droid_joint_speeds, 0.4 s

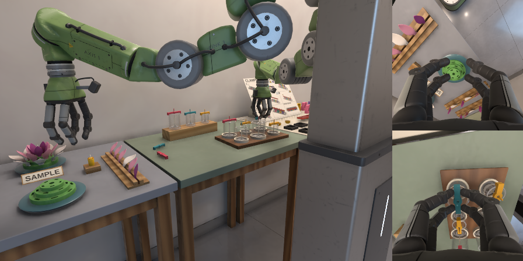R joints 27 1 53 47 136 126 -65, 499 -411 895, 0 0 -100, -99 11 0, 10, tips 18 -13 146, 18 12 146, -18 14 146, -18 -13 146. L joints 46 -27 87 53 118 149 31, 347 474 989, -1 0 -100, -74 67 1, 30, tips 18 23 146, 18 -23 146, -18 -23 146, -18 23 146. Torso joints 770. Base. Camera -314 540 1149, 80 -54 -26, -56 -82 -4

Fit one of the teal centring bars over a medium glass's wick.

[0.00, 0.00, 0.02, 0.00, -0.01, 0.02, -0.01, 0.88, 0.000, -0.007, 0.001, 0.000, 0.007, 0.000, 0.000, 0.009, 0.000, 0.000, -0.009, 0.000, -0.56, 0.01, -0.35, 0.26, 0.17, -0.19, 0.25, 0.75, 0.000, 0.000, 0.000, 0.000, 0.000, 0.000, 0.000, 0.000, 0.000, 0.000, 0.000, 0.000, 0.000, 0.000, 0.000, 0.000]
